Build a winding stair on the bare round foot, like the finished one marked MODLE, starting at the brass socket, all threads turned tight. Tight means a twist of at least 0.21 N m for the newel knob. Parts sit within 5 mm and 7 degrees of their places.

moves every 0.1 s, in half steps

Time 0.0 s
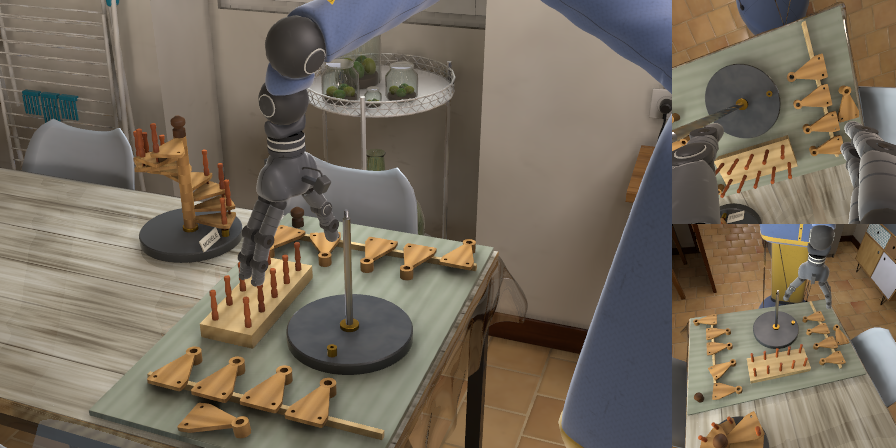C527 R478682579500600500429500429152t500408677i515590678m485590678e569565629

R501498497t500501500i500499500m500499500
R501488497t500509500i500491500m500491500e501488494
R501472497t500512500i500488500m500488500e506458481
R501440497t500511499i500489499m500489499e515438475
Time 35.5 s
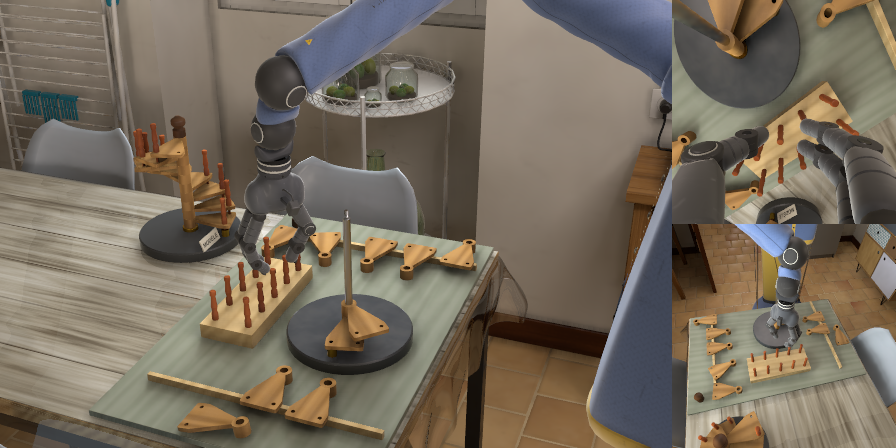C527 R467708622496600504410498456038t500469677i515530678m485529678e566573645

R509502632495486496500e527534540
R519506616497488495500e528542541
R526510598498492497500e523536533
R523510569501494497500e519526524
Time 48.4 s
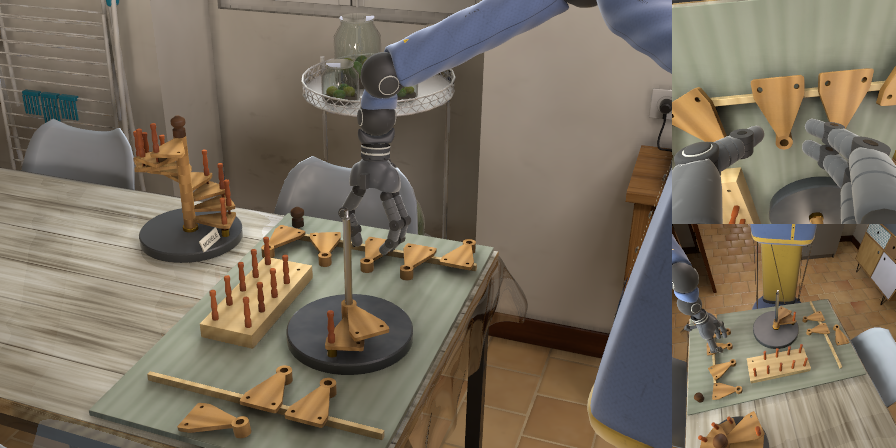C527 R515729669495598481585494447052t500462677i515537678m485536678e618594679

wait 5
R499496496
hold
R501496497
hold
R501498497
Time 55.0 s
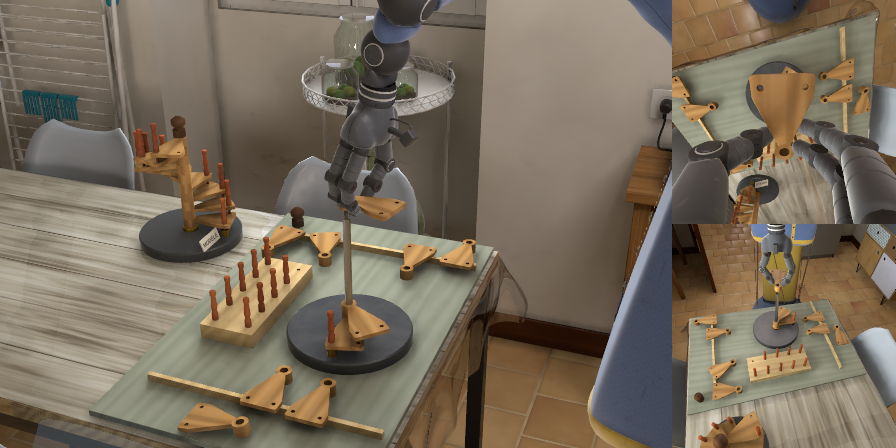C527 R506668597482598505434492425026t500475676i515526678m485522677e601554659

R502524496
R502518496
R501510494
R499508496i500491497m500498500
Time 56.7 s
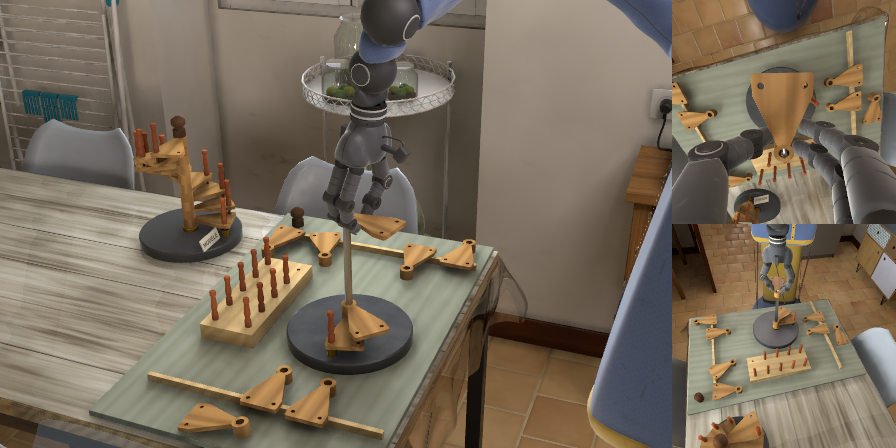C527 R506676597489599503434495425026t500475676i515525678m485522678e596559658

Rt500505498i500494498
Rt500502500i500498500m500499500
Rt500499500i500501500m500501500
Rt500498500i500502500m500502500
Rt500497500i500503500m500504500
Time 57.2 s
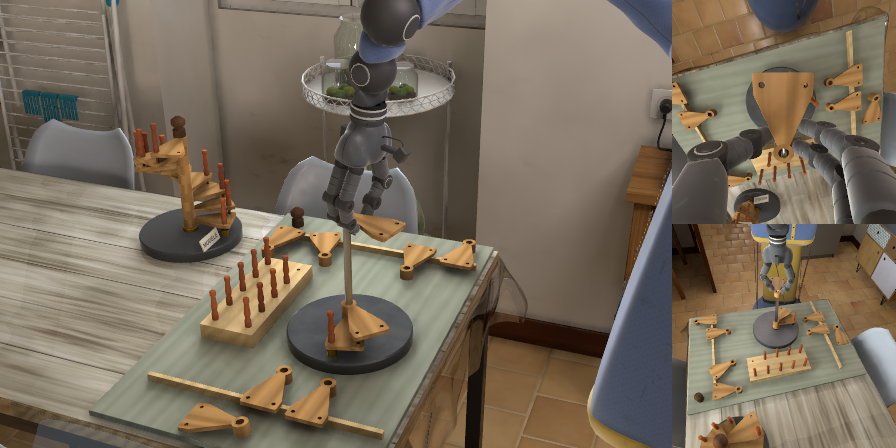C527 R506676597489599503434495425029t500474676i515527678m485523678e596559658

Rt500496500i500504500m500505500
Rt500489500i500510500m500512500
Ri500507500m500511500
Ri500505500
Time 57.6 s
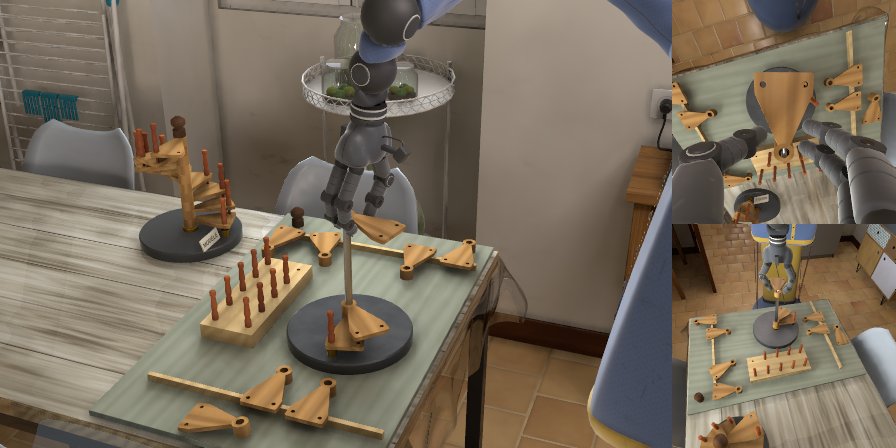C527 R506676597489599503434495425043t500467677i515533678m485531678e596559658

hold
R501496497
R501488497
R501478497
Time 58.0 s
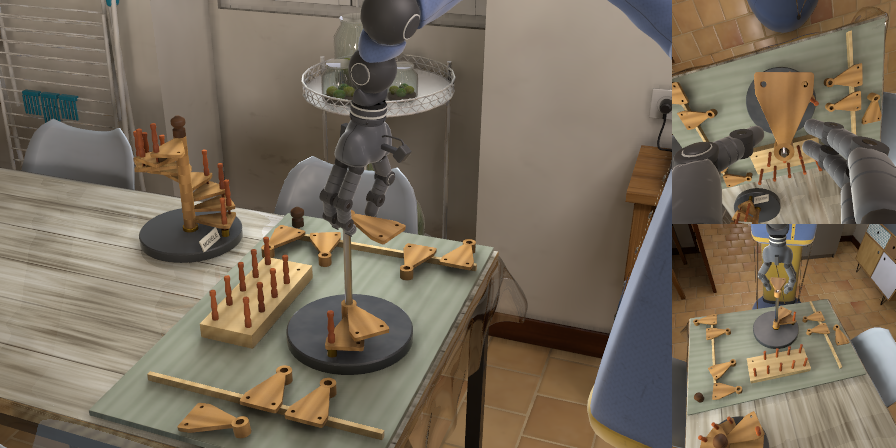C527 R506676597489599503434495425052t500462676i515536678m485536678e596558658

R499466496e508480494
R499458496
R501462494
R501472497
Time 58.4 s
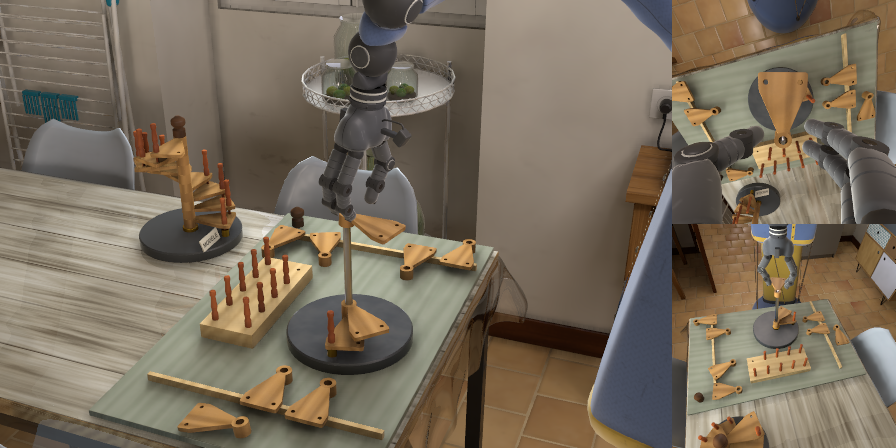C527 R506669597489599503434495425052t500462676i515536678m485536678e598554657

R501484497
hold
hold
hold
hold
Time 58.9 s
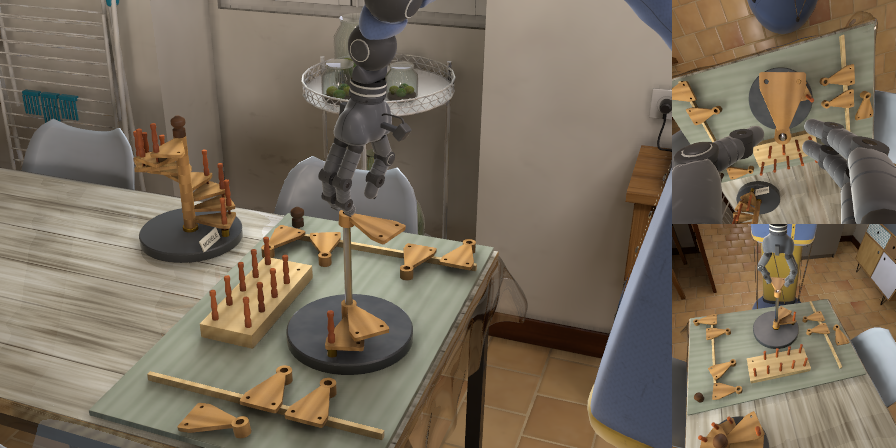C527 R506667597489599503434495425052t500462676i515536678m485536678e598553657

R502502496504502502500
R502506496507502507500
R504514492510504515500
R505518489512506518500
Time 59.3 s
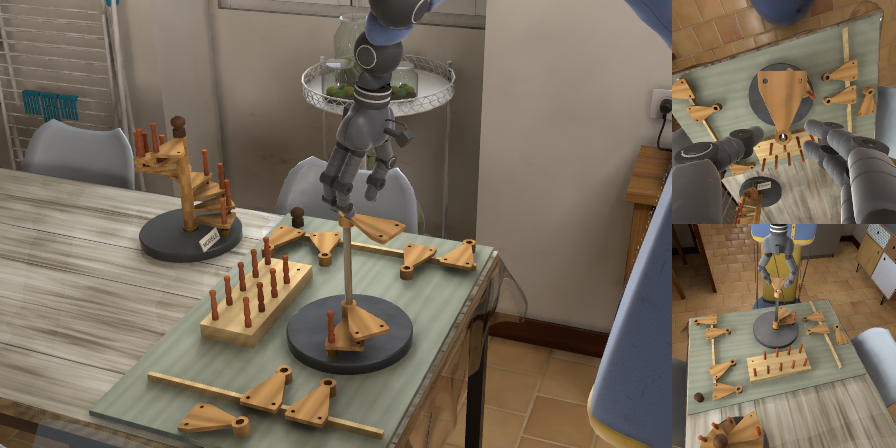C527 R506668597484598508433495426052t500462676i515536678m485536678e598553657

R504516492511504516500
R503512493508502512500
R501522494e494510502
R499534496
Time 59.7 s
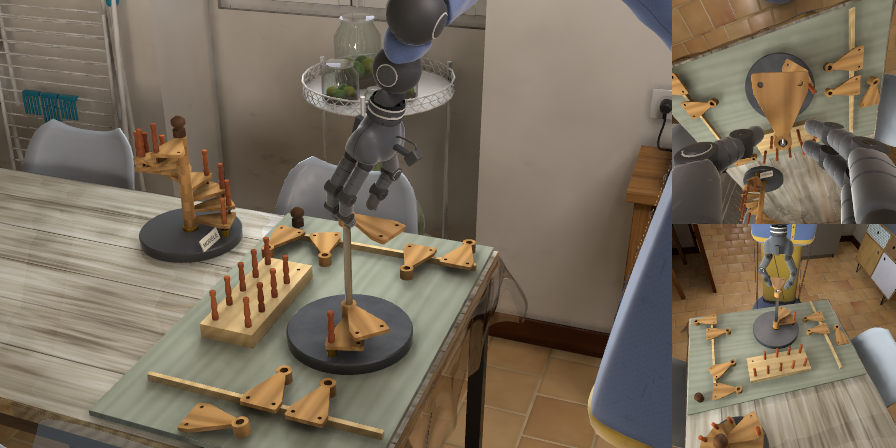C527 R506673596476596514432494427052t500462676i515536678m485536678e597554656

R501526497
R502508499
hold
hold
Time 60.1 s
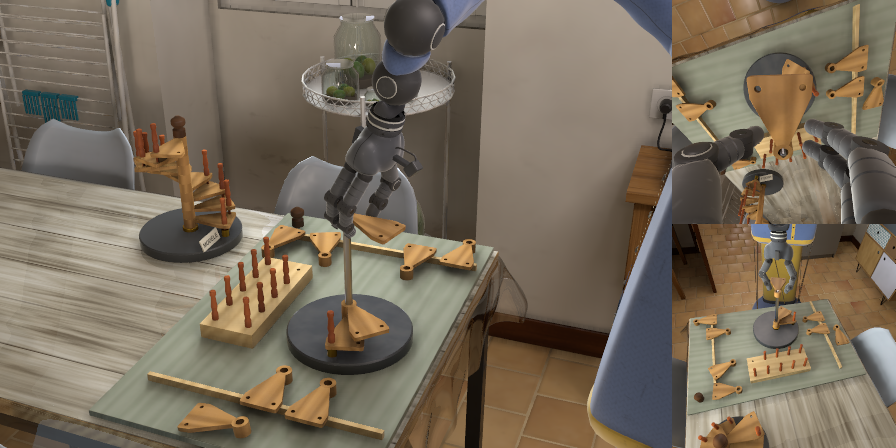C527 R506676596476596514432494427052t500462676i515536678m485536678e596556657

hold
hold
Rt500508500i500491500m500492500
Rt500512500i500488500m500488500
Rt500512500i500488500m500488500
